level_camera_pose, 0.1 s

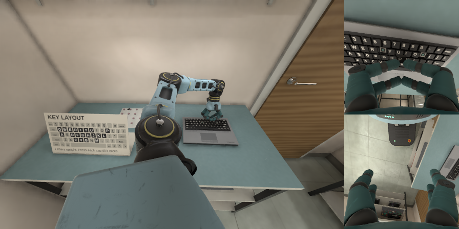R 229 139 -41, 0 100 0, -22 0 98, 112, tips 19 -66 131, 19 66 131, -19 66 131, -19 -66 131. L 246 520 510, 2 96 -28, 100 0 9, 5, tips 19 10 109, 19 -11 109, -19 -7 108, -19 7 108. Base. Head 77 42. Camera 1375, 0 68 74, 100 0 0
R557535240500600500478500598112t500500500i500500500m500500500r500500500 L561630377502596472600500509005t500500500i500500500m500500500r500500500 B500500500 E500500

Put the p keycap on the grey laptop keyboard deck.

L572632375500596472600500497000t500498499i500506496m500502499r500499499
